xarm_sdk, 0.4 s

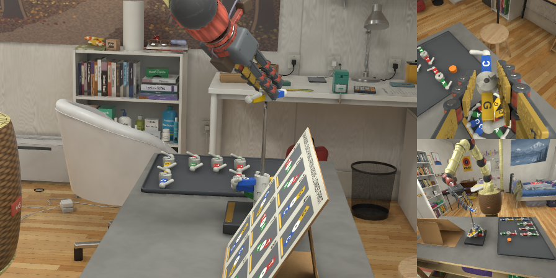R 734 -32 303, 49 65 -58, 80 -60 -1, 30. Camera 696 -1428 527, -5 97 -24, 100 6 3
arm.set_servo_cartesian([734.4, -31.6, 303.3, -179.4, -54.3, 52.4])
arm.set_gripper_position(196)

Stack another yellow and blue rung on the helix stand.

arm.set_servo_cartesian([734.6, -32.0, 289.7, -179.4, -54.3, 52.4])
arm.set_gripper_position(3)
